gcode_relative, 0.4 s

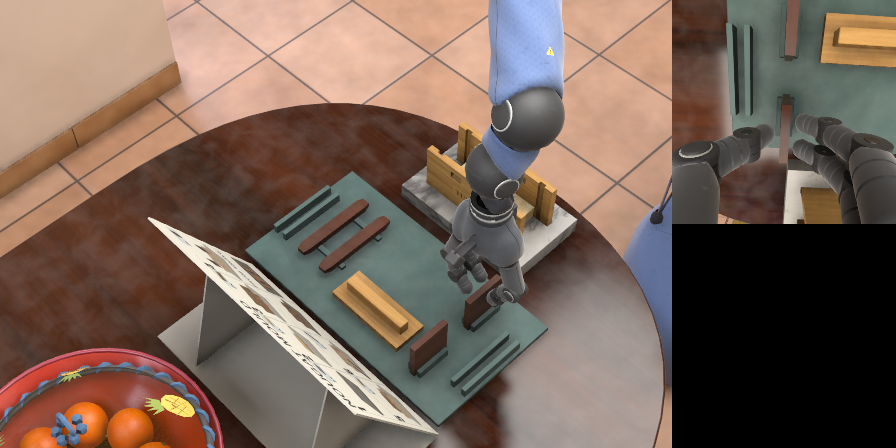R 807 181 93, 0 1 -100, 33 -95 -1, 21, tips 0 -22 177, 15 21 178, -15 21 178. Camera 1318 983 1469, -21 -58 -79, -92 39 -5

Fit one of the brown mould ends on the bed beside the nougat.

G91 G1 X-0.6 Y-0.3 Z-4.9 A0.0 B0.0 C0.0 S20.0
